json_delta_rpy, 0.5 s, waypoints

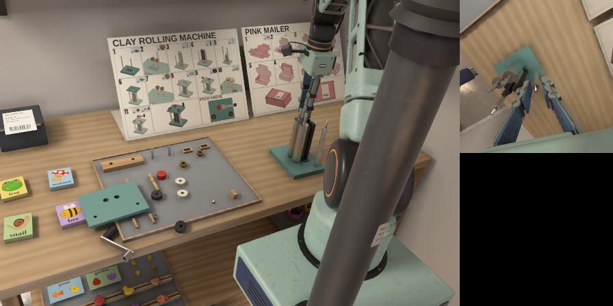R 512 -291 150, 0 0 -100, 96 -29 0, 23. Base. Camera -280 430 698, 70 -43 -57, -47 -88 9

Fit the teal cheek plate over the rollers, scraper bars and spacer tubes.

{"arm": {"position": {"x": -4.8, "y": 18.7, "z": 69.4}, "rotation": {"roll": 0.3, "pitch": -0.1, "yaw": -6.4}, "grip": 0.46}, "base": {"forward": -0.2, "left": -0.1, "turn_left": 0.0}}
